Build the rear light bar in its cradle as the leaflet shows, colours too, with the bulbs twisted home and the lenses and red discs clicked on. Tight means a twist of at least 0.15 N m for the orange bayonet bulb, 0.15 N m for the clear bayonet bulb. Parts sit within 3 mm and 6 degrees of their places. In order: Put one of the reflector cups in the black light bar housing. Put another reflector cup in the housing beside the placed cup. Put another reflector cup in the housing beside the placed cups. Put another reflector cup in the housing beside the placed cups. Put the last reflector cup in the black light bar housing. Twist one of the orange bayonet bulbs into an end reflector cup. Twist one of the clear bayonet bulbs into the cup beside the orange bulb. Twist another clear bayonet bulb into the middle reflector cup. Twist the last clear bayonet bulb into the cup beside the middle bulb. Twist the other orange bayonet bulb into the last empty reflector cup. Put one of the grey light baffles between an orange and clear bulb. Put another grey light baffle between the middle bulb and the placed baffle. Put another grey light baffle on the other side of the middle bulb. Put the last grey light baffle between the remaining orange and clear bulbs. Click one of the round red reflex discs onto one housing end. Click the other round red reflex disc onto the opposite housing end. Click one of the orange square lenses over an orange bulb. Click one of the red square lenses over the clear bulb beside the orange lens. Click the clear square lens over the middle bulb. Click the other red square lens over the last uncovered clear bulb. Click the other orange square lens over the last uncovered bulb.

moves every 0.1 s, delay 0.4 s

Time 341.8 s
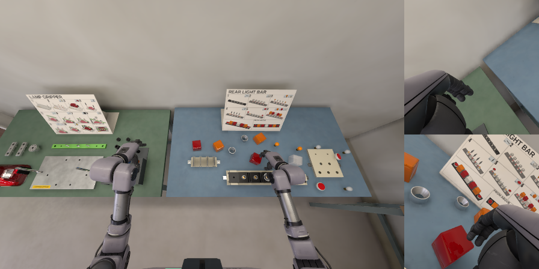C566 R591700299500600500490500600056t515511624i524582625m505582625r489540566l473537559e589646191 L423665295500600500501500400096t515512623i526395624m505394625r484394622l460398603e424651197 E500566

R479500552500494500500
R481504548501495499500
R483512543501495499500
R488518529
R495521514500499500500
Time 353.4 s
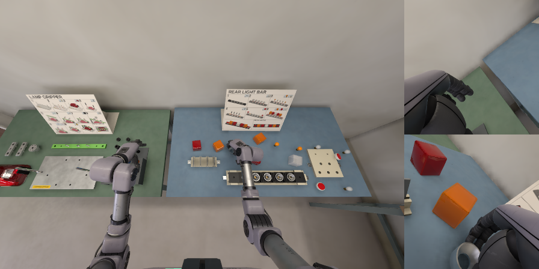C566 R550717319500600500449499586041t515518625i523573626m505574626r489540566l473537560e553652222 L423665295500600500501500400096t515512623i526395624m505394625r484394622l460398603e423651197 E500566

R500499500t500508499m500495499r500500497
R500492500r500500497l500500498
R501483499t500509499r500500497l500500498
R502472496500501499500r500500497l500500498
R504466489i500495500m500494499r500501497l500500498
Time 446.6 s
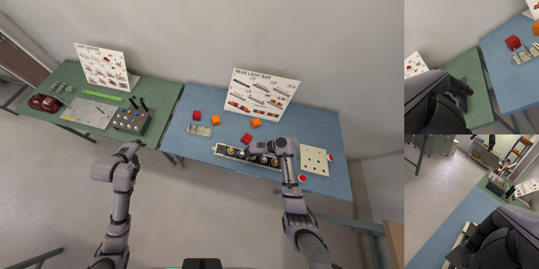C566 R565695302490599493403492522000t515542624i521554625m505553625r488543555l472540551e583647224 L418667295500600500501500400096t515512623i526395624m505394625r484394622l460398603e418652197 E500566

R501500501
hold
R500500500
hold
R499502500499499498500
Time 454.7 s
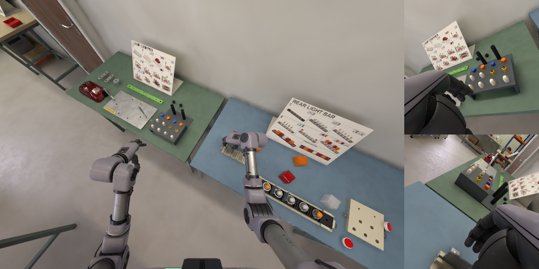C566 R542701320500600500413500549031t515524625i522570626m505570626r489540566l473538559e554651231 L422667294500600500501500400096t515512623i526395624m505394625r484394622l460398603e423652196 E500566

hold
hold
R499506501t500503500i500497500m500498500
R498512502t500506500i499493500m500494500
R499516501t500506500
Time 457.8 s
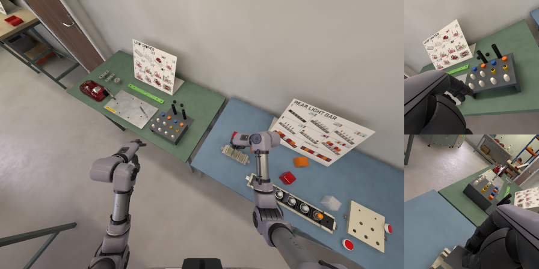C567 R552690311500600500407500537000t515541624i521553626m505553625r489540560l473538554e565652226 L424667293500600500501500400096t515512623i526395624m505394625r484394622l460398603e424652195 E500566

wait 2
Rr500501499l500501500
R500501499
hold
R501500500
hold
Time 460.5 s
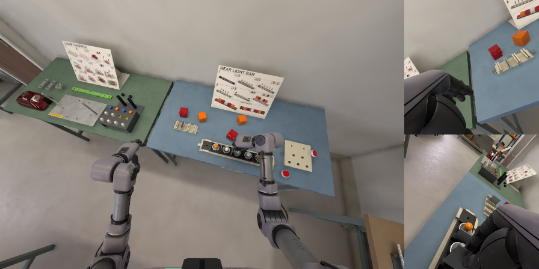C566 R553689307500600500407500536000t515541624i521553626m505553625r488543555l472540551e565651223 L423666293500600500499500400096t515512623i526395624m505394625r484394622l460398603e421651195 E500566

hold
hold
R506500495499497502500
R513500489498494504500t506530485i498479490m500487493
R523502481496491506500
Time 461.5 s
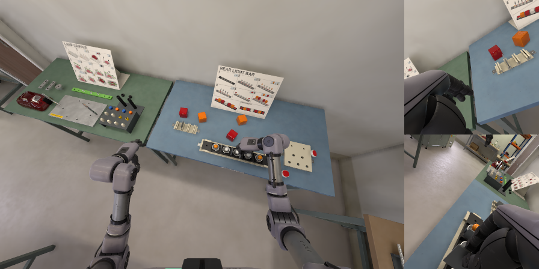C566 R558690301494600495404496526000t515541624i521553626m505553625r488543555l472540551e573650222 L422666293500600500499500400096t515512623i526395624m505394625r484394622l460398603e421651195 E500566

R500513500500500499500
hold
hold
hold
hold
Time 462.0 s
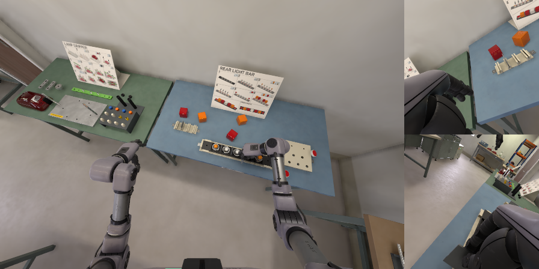C566 R563703298490599492402492520000t515541624i521553626m505553625r488543555l472540551e579648222 L422666293500600500499500400096t515512623i526395624m505394625r484394622l460398603e421651195 E500566

hold
R499500501
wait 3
R501502500499503502500
R501504502497506503500
R502504504t505530485m500488494
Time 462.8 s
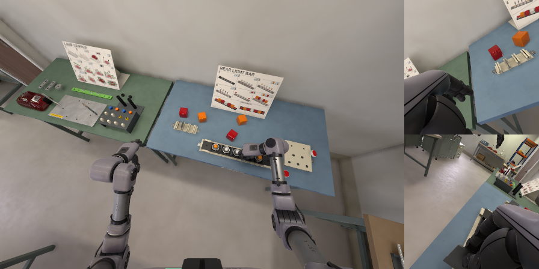C566 R562703298490599492402492520000t515541624i521553626m505553625r488543555l472540551e578648222 L422666293500600500499500400096t515512623i526395624m505394625r484394622l460398603e421651195 E500566

R502502506
R503502507
R503502508
R504501510
R504501510
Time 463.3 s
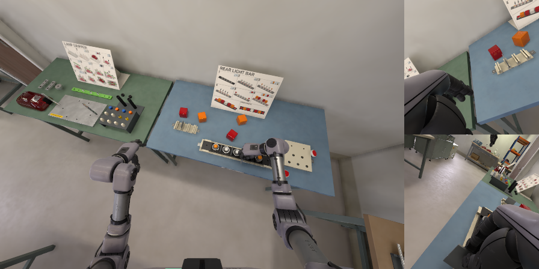C566 R563704299487599489404490526000t515541624i521553626m505553625r488543555l472540551e578648223 L422666293500600500499500400096t515512623i526395624m505394625r484394622l460398603e421651195 E500566

R504500510
R504500510
R504500510
R504500509
R503500508
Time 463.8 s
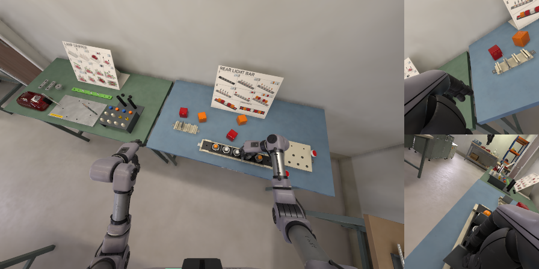C566 R564704303487599490404490526000t515541624i521553626m505553625r488543555l472540551e579646228 L422666293500600500499500400096t515512623i526395624m505394625r484394622l460398603e421651195 E500566

R503500507
R501500505502500499500
R500501501504500498500
R498503497507501498500
R498503495508501498500
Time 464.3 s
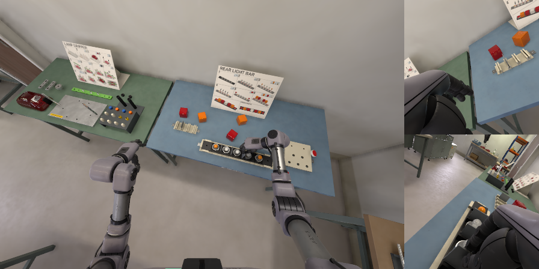C566 R566705308487599489404490526000t515541624i521553626m505553625r488543555l472540551e578644234 L422666293500600500499500400096t515512623i526395624m505394625r484394622l460398603e421651195 E500566

R499502496506500499500
hold
hold
hold
R499504500
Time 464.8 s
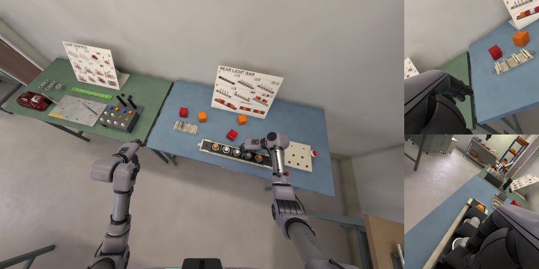C566 R566705309490599498404491526000t515541624i521553626m505553625r488543555l472540551e578646230 L422666293500600500499500400096t515512623i526395624m505394625r484394622l460398603e421651195 E500566

R499507500
R499509499
R500508499
hold
hold
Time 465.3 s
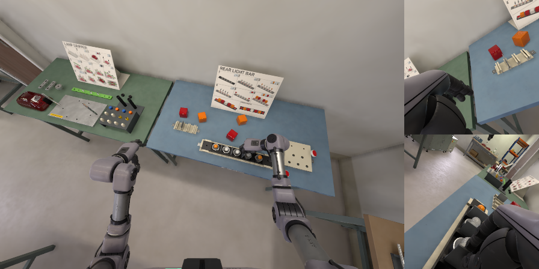C566 R566706308490599500404490525000t515541624i521553626m505553625r488543555l472540551e578646228 L422666293500600500499500400096t515512623i526395624m505394625r484394622l460398603e421651195 E500566

hold
Rt503523490i499483493m500491495
Rt501508497i500494498m500497498
Rt500499500i500501500m500501500
hold
Ri500501500m500501500
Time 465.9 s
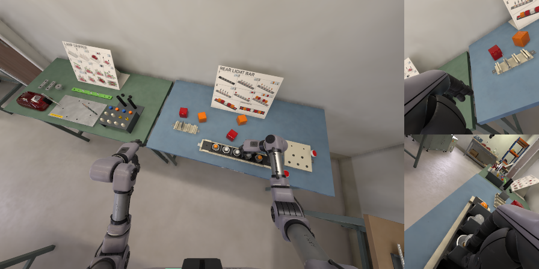C566 R566709308490599500404490525000t515541624i521553626m505553625r488543555l472540551e577647229 L422666293500600500499500400096t515512623i526395624m505394625r484394622l460398603e421651195 E500566

R500501500t500500499i500501500m500501500
Rt500498500i500503500m500503500
Rt500493500i501508499m500507500r500499503l500499502
Rt500489500i501512500m500509500r500498506l500499504
Rt500488500i501511499m500510500r500497507l500499504
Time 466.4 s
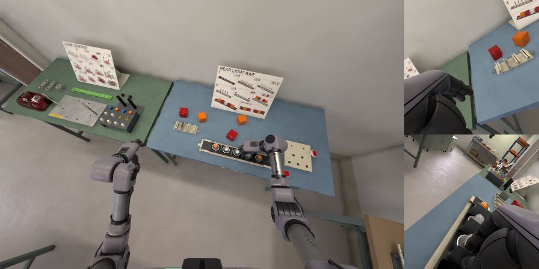C566 R566709308490599500404490525001t515539624i521555626m505555625r488543555l472540551e577647229 L422666293500600500499500400096t515512623i526395624m505394625r484394622l460398603e421651195 E500566

Rt500491500i501507499m500511500r500499506l500499505
Rt500490501i501506500m500510501r500500504
Rt500489501i501506501m500510501r500500503l500499503
Rt499487501i501507501r500500502l500499502
R500501499t499486502m500508502
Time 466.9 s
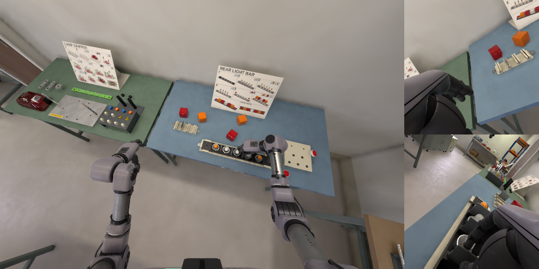C566 R566709308490599500404490525018t515532623i522565625m505564624r489540562l473539555e577646229 L422666293500600500499500400096t515512623i526395624m505394625r484394622l460398603e421651195 E500566

R500495499t499485502i501508501m500508502
R500487499t499484503
R499475499t498484502i501506501m500507502
R496466501499501499500i500500501m500498501
R483469507499506498500t500503500i500497500m500494500
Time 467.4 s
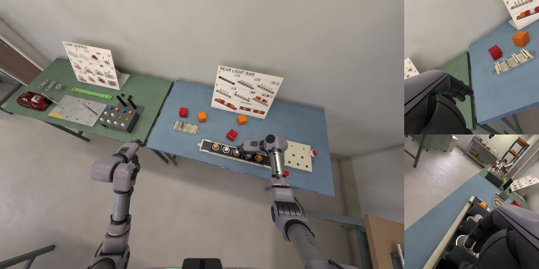C566 R566708308490599500404490525022t516530623i522567624m505569624r489540566l473538559e578646229 L422666293500600500499500400096t515512623i526395624m505394625r484394622l460398603e421651195 E500566

R468478512500510497500t501509499i500496499
R458490515500512496500t501509499i500497499m500496499
R455498516499513496500t500506499
R459506515499512496500
R466514512499510496500t500501500
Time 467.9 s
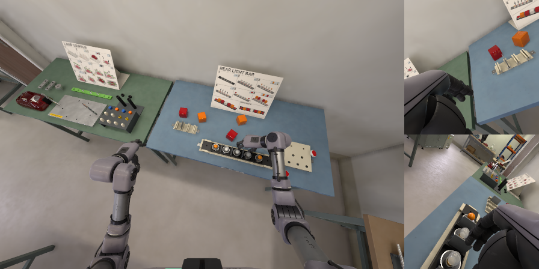C566 R561695310492600500405493531040t515516625i523572626m505572626r489540566l473538559e577647227 L422666293500600500499500400096t515512623i526395624m505394625r484394622l460398603e421651195 E500566

R480518507500506497500
R492516504
R499509501
hold
hold
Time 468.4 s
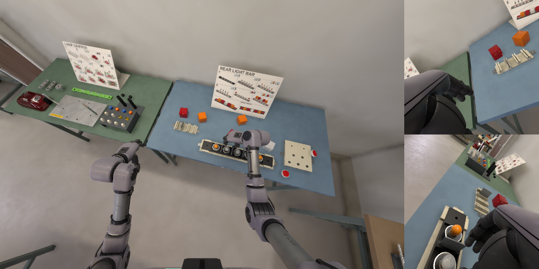C566 R541697318499600499413499549031t515524624i523570625m505569625r489540566l473538559e554650229 L422666293500600500499500400096t515512623i526395624m505394625r484394622l460398603e422651195 E500566

hold
R500500500 B501501501
B506505505
B515513513
B525522522
B534531530
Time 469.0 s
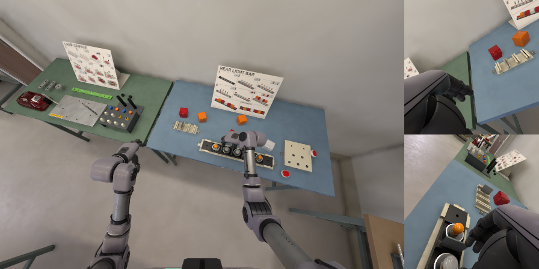C566 R540700318500600500413500550031t515524624i523570625m505569625r489540566l473538559e551650229 L422666293500600500499500400096t515512623i526395624m505394625r484394622l460398603e421651195 E500566

B540537535
B545542540
B546543542
B544541540
R501501498 B541538537
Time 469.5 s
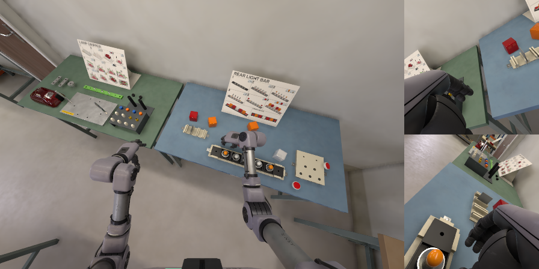C566 R540699324500600500412500548031t515524624i523570625m505569625r489540566l473538559e555648233 L422665296500600500502500400096t515512623i526395624m505394625r484394622l460398603e426650197 E500566

B536532532
B528525525
B518516517
B508507508
hold
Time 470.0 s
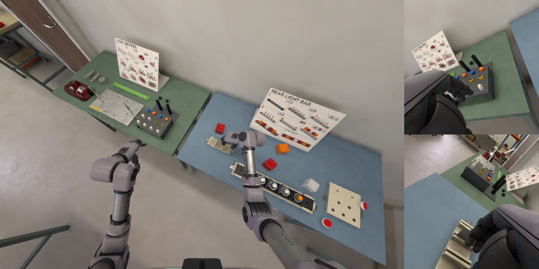C566 R538699323500600500412500548031t515524624i523570625m505569625r489540566l473538559e553649232 L420665294500600500502500400096t515512623i526395624m505394625r484394622l460398603e424650195 E500566

R503500498500501500500
R500500500
hold
hold
hold
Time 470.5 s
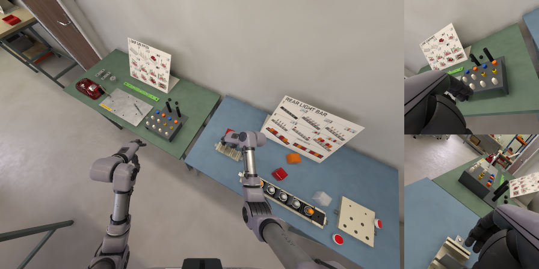C565 R541699323500600500413500549031t515524624i523570625m505569625r489540566l473538559e552648235 L423664297500600500501500400096t515512623i526395624m505394625r484394622l460398603e423649199 E500566

R500506499t500501500m500499500
R499512498t500504500i500497500m500495500
R499517498
R499518499t500504500i500497500m500495500
R500516500t500504500i500497500m500497500
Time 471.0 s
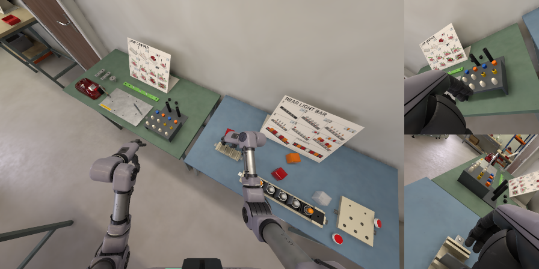C565 R540699324500600500413500550031t515524624i523570625m505569625r489540566l473538559e552648235 L422664297500600500501500400096t515512623i526395624m505394625r484394622l460398603e423649199 E500566

R500512500i500497500
R500506500i500497500
R500502500t500504499i500499500m500497499
Rt499500500m500499500
Rt500501500m500499500
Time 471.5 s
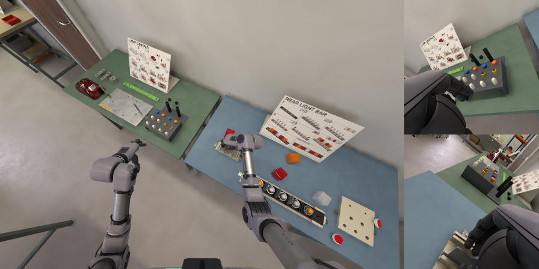C565 R540707323500600500413500550020t515530624i522565625m505563625r489540566l473538559e553648235 L422664297500600500501500400096t515512623i526395624m505394625r484394622l460398603e423649199 E500566

Rt501506498i500497499m500498499r500500499l500500499
Rt500500501i500499500m500501500r500500501l500500501
Rt500498501r500500501l500500501
R501500499r500500501
hold
Rl500500499
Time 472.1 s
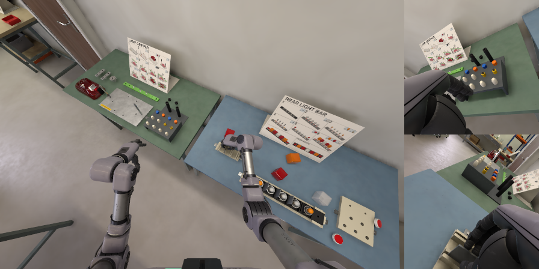C565 R540708323500600500413500550012t515535623i522562624m505560625r489540565l473538559e553648235 L422664297500600500501500400096t515512623i526395624m505394625r484394622l460398603e423649199 E500566

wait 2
Rt500505499i500498500m500497500
Rt500506499i500497500m500496500
Rt500505500i500496500m500495500
Rt500503500i500496500m500495500
Rt500503500i500496500m500495500
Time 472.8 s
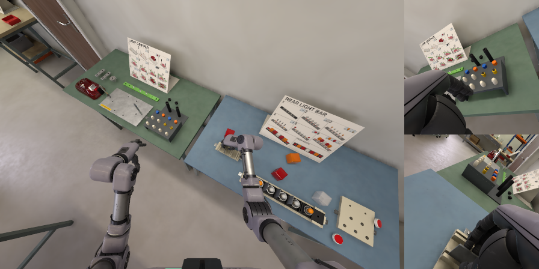C565 R540708323500600500413500550016t515531625i522563625m505562625r489540567l473538559e553648235 L422664297500600500501500400096t515512623i526395624m505394625r484394622l460398603e423649199 E500566

Rt500504500i500496500m500495500
Ri500496500m500497500
Rt500499500i500496500m500500499
Ri500496500m500501499
Rt501507498i500498499m500495498r500500499
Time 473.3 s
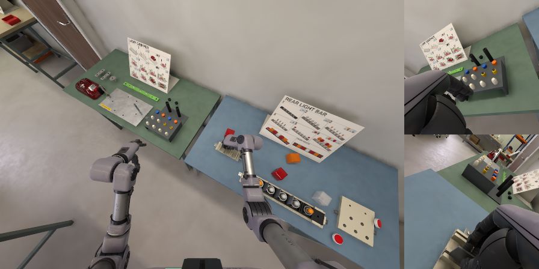C565 R540708323500600500413500550004t515537624i521558625m505555625r489540567l473538559e553648235 L422664297500600500501500400096t515512623i526395624m505394625r484394622l460398603e423649199 E500566

Rt502520493i499492496m500489496r500500497l500500498
Rt504530486i499487493m500485492
R500496500t504531485i499485493m500484491r500500497l500500497
R500488500r500500497
R500478500r500500497l500500498
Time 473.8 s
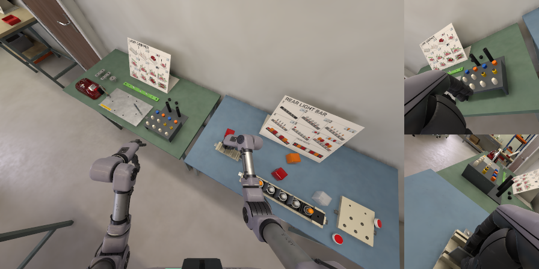C565 R540708323500600500413500550001t515538624i521554626m505554625r489540566l473538559e553648235 L422664297500600500501500400096t515512623i526395624m505394625r484394622l460398603e423649199 E500566

R501467500t505529485r500500497l500500498
R500465500r500500497l500500498
R500473500
R500484500r500501497l500501498
hold
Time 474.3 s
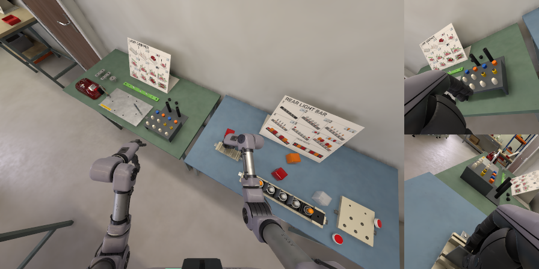C565 R540703323500600500413500549000t515541624i521554625m505553625r489540561l473538556e553648234 L422664297500600500501500400096t515512623i526395624m505394625r484394622l460398603e423649199 E500566

hold
R500500500t504528486r500501499l500501499
hold
B498498499
Rm500484491r500501499l500501499 B494491496
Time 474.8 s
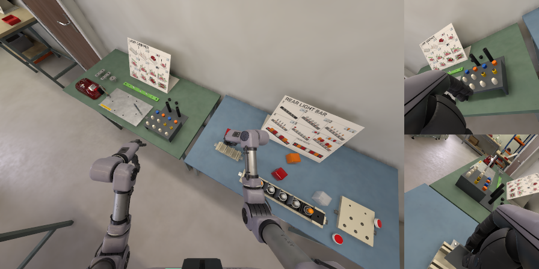C565 R540691323500600500413500550000t515542624i521554625m505553625r488541557l473538553e552648234 L422664297500600500501500400096t515512623i526395624m505394625r484394622l460398603e423649199 E500566

B489482491
B484473486
B478464482
B473457479
B469451476
B467448474
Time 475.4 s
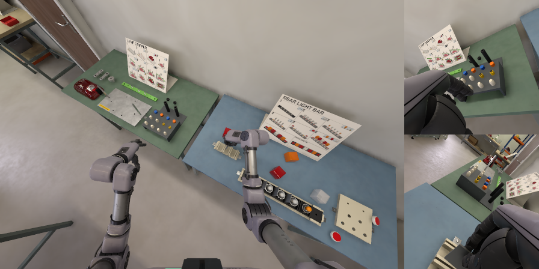C566 R546696316500600500414500551000t515542624i521554625m505553625r488543555l472540551e556653227 L427669292500600500499500400096t515512623i526395624m505394625r484394622l460398603e427654194 E500566

B465445472
B463443471
B463443471
B464444472
B466446473
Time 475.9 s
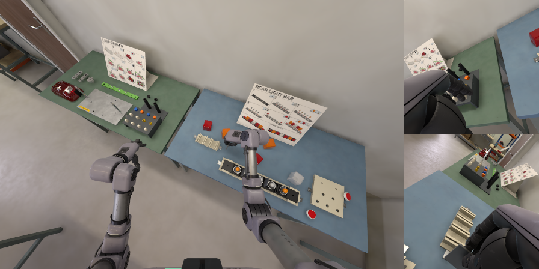C566 R547691322500600500414500551000t515542624i521554625m505553625r488543555l472540551e558648233 L429664297500600500500500400096t515512623i526395624m505394625r484394622l460398603e428649200 E500566

B470452476
B473457478
B477464482
B483473486
B489483491
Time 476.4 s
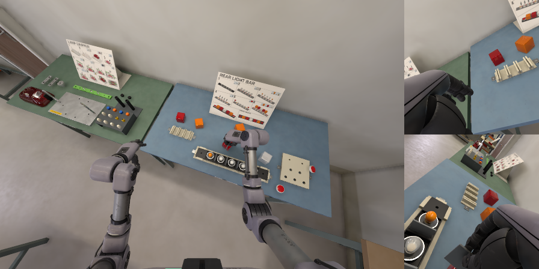C566 R542694318500600500414500550000t515542624i521554625m505553625r488543555l472540551e552651230 L424667293500600500500500400096t515512623i526395624m505394625r484394622l460398603e423653196 E500566

B495491495
hold
hold
hold
hold
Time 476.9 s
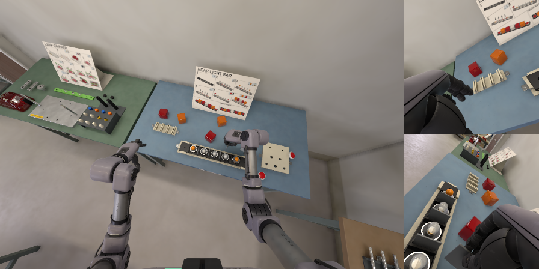C565 R543693322500600500414500550000t515542624i521554625m505553625r488543555l472540551e554650233 L425666297500600500500500400096t515512623i526395624m505394625r484394622l460398603e425652199 E500566

hold
hold
R500500493500497501500m500483490
R501500485499494502500
R503500473498491503500
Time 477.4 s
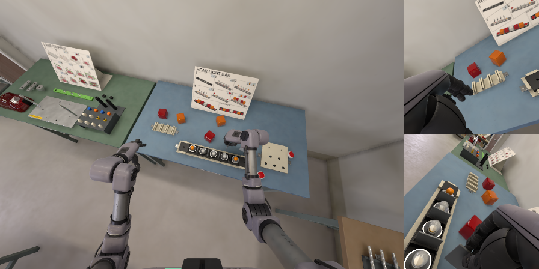C565 R542693322500600500413500550000t515542624i521554625m505553625r488543555l472540551e553650234 L424666297500600500500500400096t515512623i526395624m505394625r484394622l460398603e424652199 E500566

R503500464497487505500
R503501458497485506500
R503502458497484506500
R502511467497487504500
R501520477497491503500
